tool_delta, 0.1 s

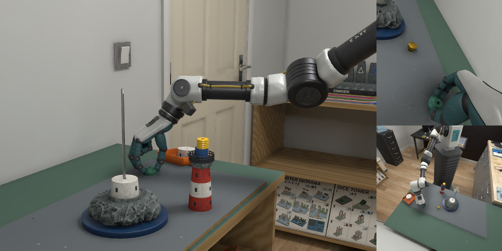R -100 390 1202, 1 100 0, -96 1 -28, 25, tips 15 27 124, 23 65 124, 6 67 125, -10 42 56, -22 42 51. Base. Camera 1268, 0 22 97, 100 -1 0

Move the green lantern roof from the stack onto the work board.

R501499507500499500486t501504499i500498500m500498499r500500500l500500500 B500500500
